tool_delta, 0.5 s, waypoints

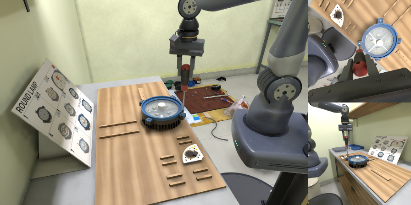R 107 295 679, 0 100 -1, -95 0 32, 31. Camera 545, -1 52 85, 100 2 0

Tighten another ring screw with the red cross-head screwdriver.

R502502500500500370490
